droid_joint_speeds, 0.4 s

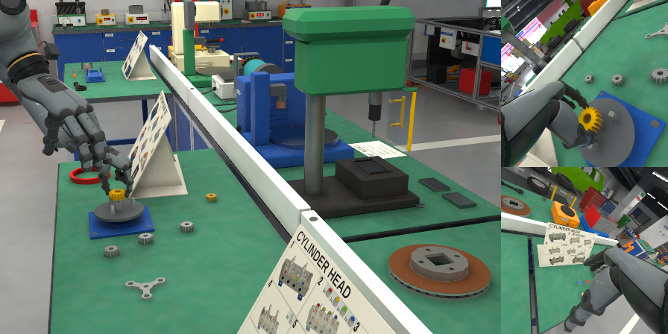R joints 84 104 -58 119 -97 87 -114, 480 -295 1255, 0 0 -100, 87 -50 0, 96, tips 17 -13 122, 29 106 123, 6 107 125, -18 107 121. L joints -41 93 -7 130 16 -27 70, 401 359 921, 0 -1 -100, -99 10 0, 27, tips 16 -16 123, 26 -73 125, 6 -45 63, -14 -43 56. Torso joints 743. Base. Camera 756 -1211 1559, 2 94 -34, 100 -2 -1

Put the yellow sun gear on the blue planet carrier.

[0.00, 0.00, 0.00, 0.00, 0.00, 0.00, 0.00, 0.00, 0.000, 0.000, 0.000, 0.000, 0.000, 0.000, 0.000, 0.000, 0.000, 0.000, 0.000, 0.000, 0.18, -0.08, -0.21, -0.05, -0.05, -0.02, -0.03, 0.88, 0.000, 0.000, 0.000, 0.000, 0.000, 0.000, 0.000, 0.000, 0.000, 0.000, 0.000, 0.000, 0.000, 0.000, 0.000, 0.000]
